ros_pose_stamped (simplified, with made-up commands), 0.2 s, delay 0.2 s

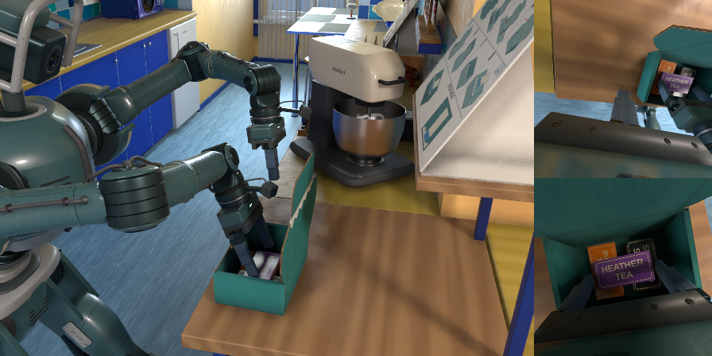R 470 66 53, 40 -7 -91, -4 -100 6, 106. L 460 248 148, 16 -12 -98, -8 -99 10, 0. Base. Camera 672 -835 658, -19 89 -42, 98 21 1
right_pose: {position: {x: 0.4700, y: 0.0662, z: 0.0532}, orientation: {x: 0.978, y: -0.016, z: 0.207, w: 0.032}}
right_gripper: {position: 0.1060}
left_pose: {position: {x: 0.4604, y: 0.2479, z: 0.1485}, orientation: {x: 0.994, y: -0.036, z: 0.083, w: 0.055}}
left_gripper: {position: 0.0000}
base: {forward: 0.0000, left: 0.0000, turn_left: 0.000}

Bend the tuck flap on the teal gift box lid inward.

right_pose: {position: {x: 0.4593, y: 0.0563, z: 0.1274}, orientation: {x: 0.985, y: -0.017, z: 0.174, w: 0.000}}
right_gripper: {position: 0.0573}
left_pose: {position: {x: 0.5362, y: 0.2446, z: 0.1691}, orientation: {x: 0.997, y: -0.034, z: 0.000, w: 0.066}}
base: {forward: 0.0000, left: 0.0001, turn_left: 0.000}
